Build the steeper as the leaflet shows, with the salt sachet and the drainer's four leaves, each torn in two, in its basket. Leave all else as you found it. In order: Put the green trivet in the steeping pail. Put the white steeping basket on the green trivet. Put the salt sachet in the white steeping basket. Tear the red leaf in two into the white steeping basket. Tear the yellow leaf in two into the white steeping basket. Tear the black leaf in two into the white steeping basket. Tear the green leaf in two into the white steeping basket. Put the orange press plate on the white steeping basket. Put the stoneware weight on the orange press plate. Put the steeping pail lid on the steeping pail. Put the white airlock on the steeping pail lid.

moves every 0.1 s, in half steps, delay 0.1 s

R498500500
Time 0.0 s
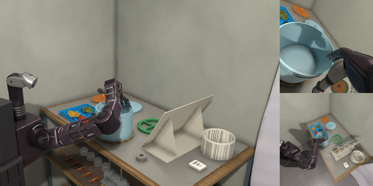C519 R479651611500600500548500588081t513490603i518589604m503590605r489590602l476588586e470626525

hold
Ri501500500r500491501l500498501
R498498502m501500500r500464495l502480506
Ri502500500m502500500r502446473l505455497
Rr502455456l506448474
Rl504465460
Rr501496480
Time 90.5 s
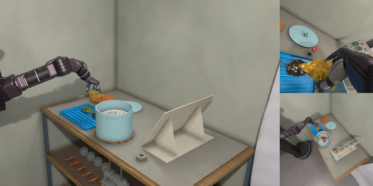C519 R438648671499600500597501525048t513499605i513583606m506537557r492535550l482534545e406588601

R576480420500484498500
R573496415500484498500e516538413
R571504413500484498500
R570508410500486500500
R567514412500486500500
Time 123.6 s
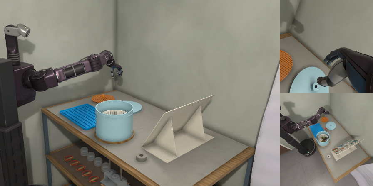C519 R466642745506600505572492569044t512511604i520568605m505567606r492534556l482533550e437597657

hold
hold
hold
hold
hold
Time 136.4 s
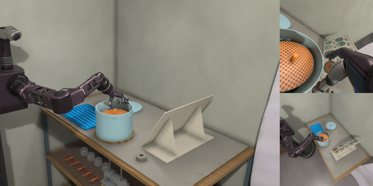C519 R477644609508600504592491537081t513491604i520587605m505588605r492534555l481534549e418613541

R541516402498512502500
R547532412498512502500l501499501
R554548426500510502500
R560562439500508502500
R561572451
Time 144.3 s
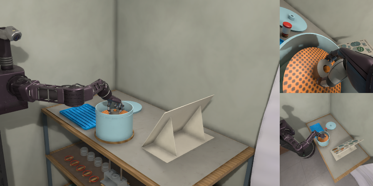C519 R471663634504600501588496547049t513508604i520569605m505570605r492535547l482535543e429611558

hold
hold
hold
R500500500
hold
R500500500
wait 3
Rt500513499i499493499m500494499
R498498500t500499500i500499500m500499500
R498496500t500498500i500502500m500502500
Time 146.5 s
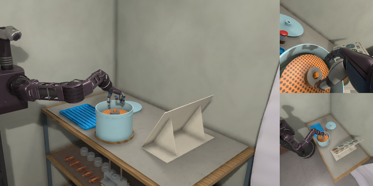C519 R472648635503600501590497544066t512500604i520578605m506579605r492534553l482533549e429606559

R501490506r500500502
hold
hold
B500500501
B502500509
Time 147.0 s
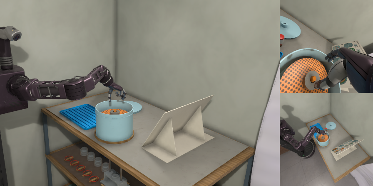C519 R473644637501600501592498540066t512500604i520578605m506579605r492534555l482533550e430604562

B507501523
B512503539
B516504553
B518505564
B519505569
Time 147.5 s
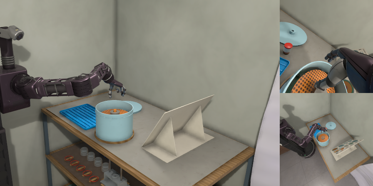C519 R472644656501600501587498549066t512500604i520578605m506579605r492534555l482533550e437604578

B520505571
B520504568
B517504560
B514503549
B510502535
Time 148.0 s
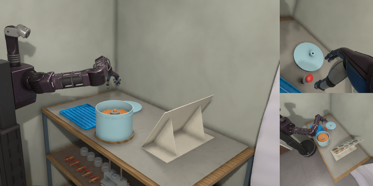C519 R462644701501600501572499569066t512500604i520578605m506579605r492534555l482533550e447604616

B505501518
hold
hold
hold
hold
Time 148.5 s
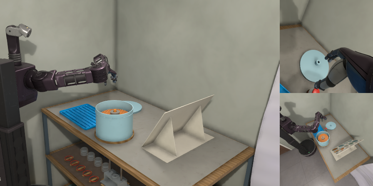C519 R457644712501600501567498574066t512500604i520578605m506579605r492534555l482533550e448604626

R501504504
R517520516500502500500
R535540530
R551558541500504500500
R559566549500506500500
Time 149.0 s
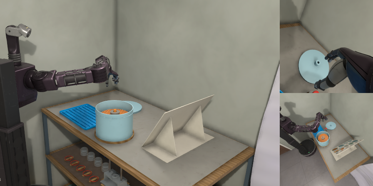C519 R461648715501600501568499573066t512500604i520578605m506578605r492534555l482533550e449605630

R563572552500506500500
R563572552500504500500
R563570552500506498500
R559566549500506498500
R551558541
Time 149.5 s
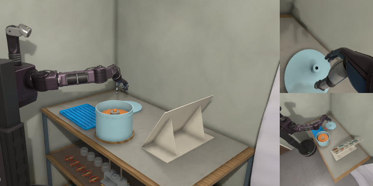C519 R477666728500600500571500570066t512500604i520578605m506578605r492534555l482533550e447612646

R539544531500502498500
R521522517500502498500
hold
hold
hold
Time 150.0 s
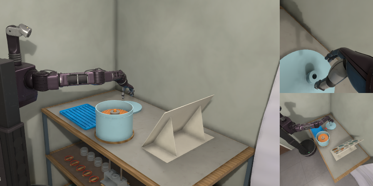C519 R486676735500600499573501568066t512500604i520578605m506578605r492534555l482533550e442619658

hold
hold
R493522496t500505500i500495500m500495500e500504500
R489546492e500514498
R492556490t500505500i500495500m500495500e500526500
R493554492t500505500i500495500m500495500e497526504
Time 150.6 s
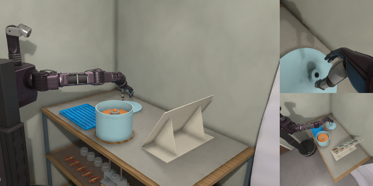C519 R485681734500600500573500568059t513503604i520575605m506575605r492534555l482533550e442620658

R495548495t500505500i500495500m500495500
R496538497i500495500m500495500
R498522498t500504500i500495500m500495500
Rt500504500i500495500m500495500
Rt500504500i500495500m500495500
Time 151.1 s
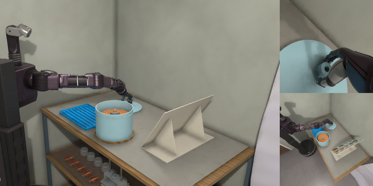C519 R485692733500600500573500568046t513509604i520568605m506568605r492534555l482533550e441625660

Rt500504500i500495500m500495500
Rt500504500i500495500m500495500
Rt500504500i500495500m500495500
Rt500504500i500495500m500495500
Rt500499500i500495500m500495500
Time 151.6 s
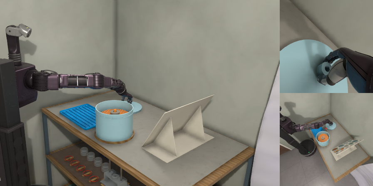C519 R485692733500600500573500568033t513515605i520560605m505561605r492534555l482533550e441626660

Rt500504500i500498500m500498500
R496498499t501516497i499494498m500494498r500500499l500500499
Rt502528492i498490497m499490496r500500497l501500498
Rt502529491i498488496m499489495
Rt501521494i499491497m499491496l501501498
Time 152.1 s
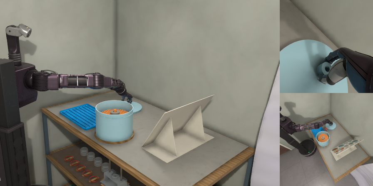C519 R485692733500600500573500568029t513517604i520558605m505559605r492534554l482533549e441626659

R498494500t501519495r500500498l501500498
R498476500r500500498
R496450499i499490498r499500498l500500498
R496422497
R498400498t502521494m500490496r500500498l500500498
R496388497t502524493i498488497m500488496r500501498l500500498
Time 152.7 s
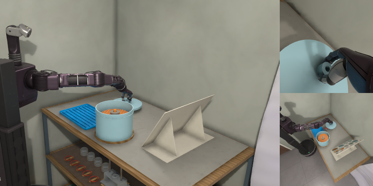C519 R485683733500600500573500568029t513517604i520558605m505559605r492534550l482533546e443621657

R495386493t502526491i498487496m500487495e506444479
R492388480500494500500t502528491i498486496m500486495r500501498l500501499e510448463
R489394463500488500500e513454446
R486406440500480500500r500501499e518464424
R481418423500474502500e517474408
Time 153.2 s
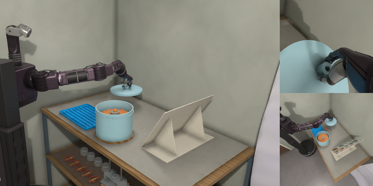C519 R484655729501600500570499571028t512518604i520558605m505559605r492535548l482534543e446608648

R478432408500470502500
R477446405500470500500
R479460416500472500500
R483468435498478502500
R489482463498486502500
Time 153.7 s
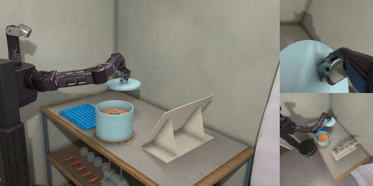C519 R479639708501600501551499586028t512518604i520558605m505559605r492535548l482534543e449605624

R495494487
hold
hold
R496498499 B497500496
B489498484
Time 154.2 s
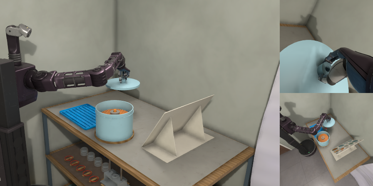C519 R478637703500600500545500589028t512518604i520558605m505559605r492535548l482534543e449606619

B477496466
B466495450
B458494440
B456494437
B460495442
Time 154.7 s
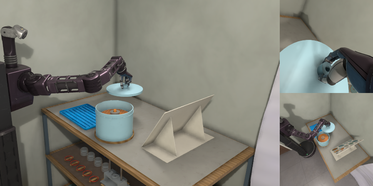C519 R483637669500600500557500582028t512518604i520558605m505559605r492535548l482534543e442606590

B469496454
B480497470
hold
Rt504528491r499501499l500501499
hold
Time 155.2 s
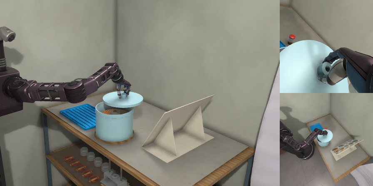C519 R482636632500600501568499573028t512518604i520558605m505559605r492535548l482534543e431606561

hold
hold
R496496497
hold
hold
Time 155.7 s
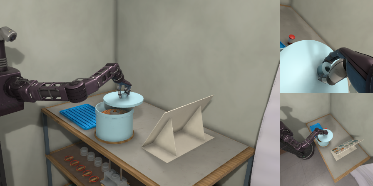C519 R483637633500600500568500573028t513518604i520558605m505559605r491536547l482535542e431606561

hold
hold
R484514478500494500500
R472528457500488500500
R468532448500486500500
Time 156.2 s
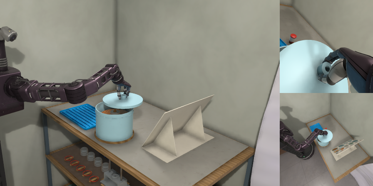C519 R481639631500600500566500575028t513518604i520558605m505559605r491536547l482535542e431607560

R473526455500486500500
R483516476
hold
R498500502
hold
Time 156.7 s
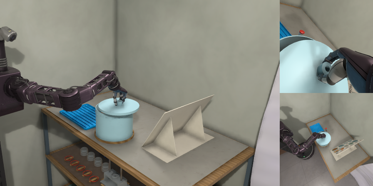C519 R477644623500600500560500580028t513518604i520558605m505559605r491536547l482535542e427612550

R495498503500502500500
R488498516500516500500
R479498530500532500500
R473500541498544500500
R472500545498550500500
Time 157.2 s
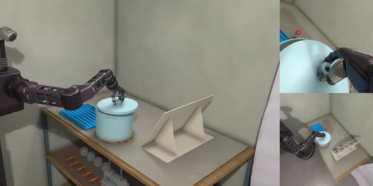C519 R474644627500600500572500570028t513518604i520558605m505559605r491536547l482535542e428611551

R475506540500542500500
R482514529502530500500
R489520514500516500500
R495522505500506500500
R496522501
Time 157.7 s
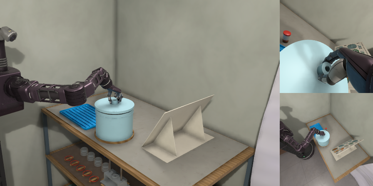C519 R470648635500600499588500547028t513518604i520558605m505559605r491536547l482535542e431609559

R496518501
R498510500
hold
hold
R498500502t503531489i498484495m500485494
R498506502t503533487i498483494m500484493
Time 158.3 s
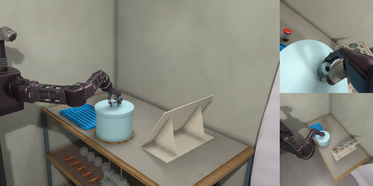C519 R470651635500600500588500547028t513518604i520557605m505559605r491536547l482535542e431610558

R498510502t503534486
R498516502
R498520502
R498526502
R498528502
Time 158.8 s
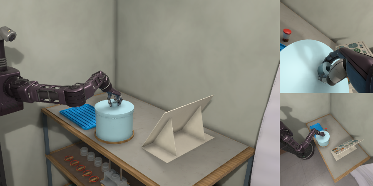C519 R470651635501600501588499547027t512518604i520557605m506559604r491536547l482535542e431611558

R498530500
R500530502
hold
R500530502
hold
hold
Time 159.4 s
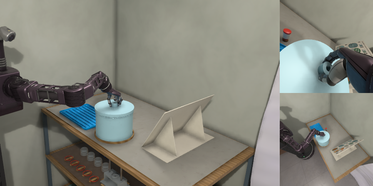C519 R470652635501600501588499547027t512518604i520557605m506559604r491536547l482535542e431611558

R500520502
R500512502
hold
R498512502
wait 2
R498502502
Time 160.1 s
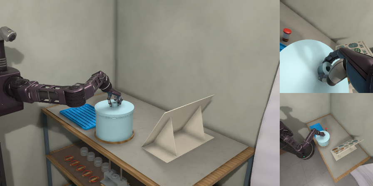C519 R470652635500600500588500547028t512518604i520557605m506559604r491536547l482535542e431611558

R498494502
hold
R497496504
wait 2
R498496502
Rt502518496i499491498m499491498
R498498502t500499500i500499500m500499500
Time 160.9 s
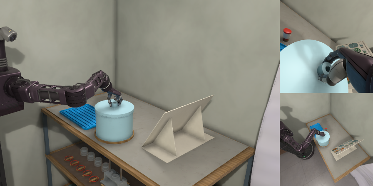C519 R470651635500600500588500547028t512518604i520557605m506559605r491536547l482535542e431611559

Rt500498500i500502500m500502500
Rt500497500i500504500m501504500
R496498501t500491500i500511500m500511500r500500501l500500501
R498496500t501483499i500518500m500518500r501497503l501497503
R498484500t500488500i500514500m499513500r500499504l500499504
R498462500t500494500r500498504l501499505
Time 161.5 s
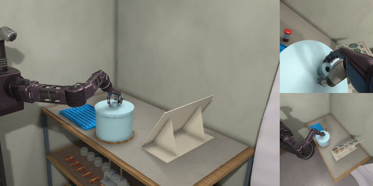C519 R470651635500600500588500547049t512508604i520568605m506569605r491535548l482535543e431611559

R498448518500498500500r500500505l500500504
R498448549500494500500t500501500l501499503
R498464579500490500500r500500503l500499502
R500486600500488500500l500500501
R500502608500488500500r500500501e516478591
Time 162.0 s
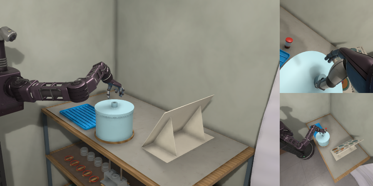C519 R470640644499600500586500551062t512502604i520576605m505576605r492534554l482533549e433606567

R499506612500486500500
R499510612500486498500
R498520610500486498500
R495534603502488498500
R492548598502488498500
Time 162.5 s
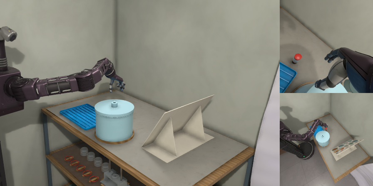C519 R471642672499600499580501561061t512502604i520576605m505576605r492534555l482533550e436603593

R490564586502490498500
R489576573502492498500
R488578559500494498500e486536558
R489568543500494498500e487528542
R490546527e491522523
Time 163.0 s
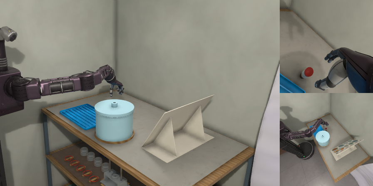C519 R469659694499600499574501567062t512502604i520576605m505576605r492534555l482533550e433611613

R494522511
hold
hold
hold
R499526496t500507500i500494500m500495500
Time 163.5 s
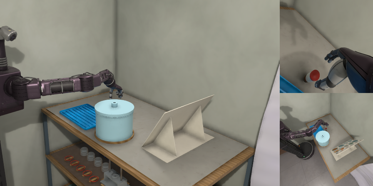C519 R468665697500600500573500568062t512502604i520576605m505576605r492534555l482533550e432614617

R497554493
R497566493m500495500
R496562497t500505500i500495500m500495500
R496556499t500505500i500495500m500495500
R496546499t500505500i500495500m500495500
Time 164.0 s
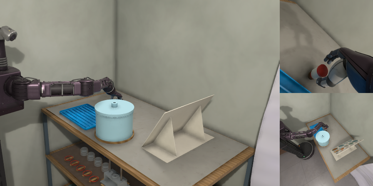C519 R468679696500600500573500568047t512510604i520569605m505570605r492534555l482533550e432621617

R496526499t500504500i500495500m500495500
Rt500504500i500495500m500495500
R498498500t500504500i500495500m500495500
Rt500504500i500495500m500495500
Rt500503500i500495500m500495500
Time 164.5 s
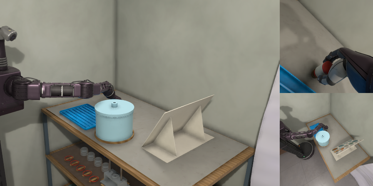C519 R468684696500600500573500568033t512516604i520561605m505562605r492534555l482533550e431624617

Rt500503500i500495500m500495500
Rt500504500i500495500m500495500
Rt500501500i500499500m500499500
Rt501508499i499497499m500497499
Rt501516496i499494498m500494497r500500497l501500498
Rt502520494i499491497m500491496
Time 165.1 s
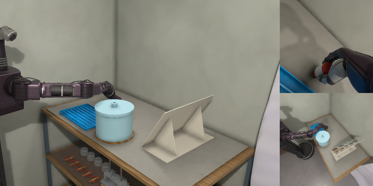C519 R468684696500600500573500568028t512517605i520557605m505558605r492534555l482533550e431624617

Rt502519495
Rt501519495i499490498m500490497r500500498l500500498
R498496500r500500498
R498478498r500500498l500500498
R499452496t502519495r500500498l501501498e507472487
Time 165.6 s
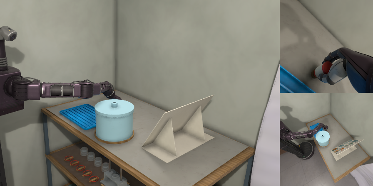C519 R468684696500600500573500568025t512519604i520556605m506558605r492534551l482533547e431624617

R500428482e512456470
R501412465i498491497r500500498l500501498e518452455
R506402452e516452442
R506404444500500500500e515454440
R506404440r500501499l500501499e511452439
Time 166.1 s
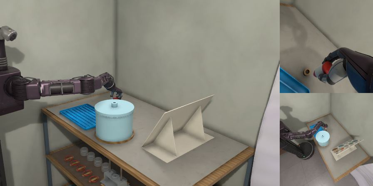C519 R469666690500600500573500568025t512519604i520556605m506558605r492534549l482534544e434614609

R507402438
R507402438
R507404438
R504410429r499501499
R502418421
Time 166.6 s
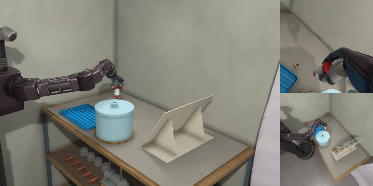C519 R471641674500600501573499568025t512519604i520556605m506558605r492535548l482535543e436603593

R501438408
R497456397
R494480392
R490496392
R491506406498500500500
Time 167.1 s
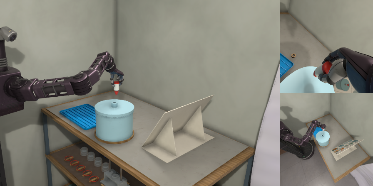C519 R471627650500600501573499568025t512519604i520556605m506558605r491535547l482535543e434602572

R491506427
R494504460
hold
hold
hold
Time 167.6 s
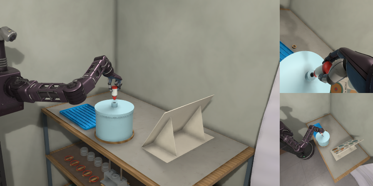C519 R470628634500600500573499568025t512519604i520556605m506558605r491535547l482535543e430606558

R498506502498500502500
R497514504
R499518506497500504500
R499516506495500503500e501496504
Re500494502
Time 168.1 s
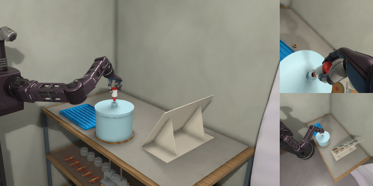C519 R470631635499600499573502568025t512519604i520556605m506558605r491535547l482535543e431607559

hold
hold
hold
R498504500502500498500
R498510502
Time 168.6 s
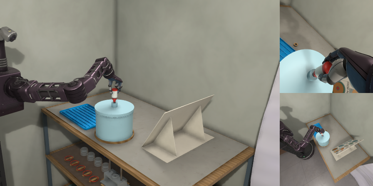C519 R470632635498600497573503568025t512519604i520556605m506558605r491535547l482535543e431606560

R498514500
R498512502
R498514502
R498512502
R498508500
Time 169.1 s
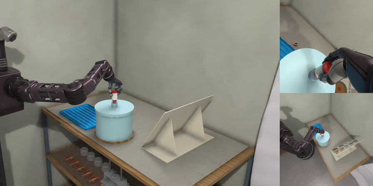C519 R470636635499600498573502568025t512519604i520556605m506558605r491535547l482535543e431607559

hold
hold
hold
R498502502t504528490i499487496m499486494
R498508502t505533486i498484494m499483492r500501500
R498512502t505535486i498483494m499482493
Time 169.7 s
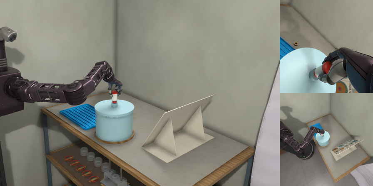C519 R470637635499600498573502568024t513519604i520555605m506557605r491535547l482535543e430608558

R498514502m499482493
R500516502
R500518502
R500520500
hold
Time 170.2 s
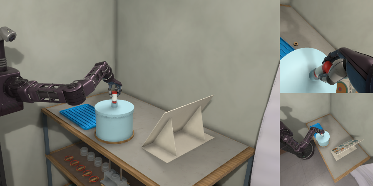C519 R470637635499600499573501568024t513520604i521555605m505557605r491536547l482535543e430608558

hold
hold
R500512502
R500508502
R500508502
hold
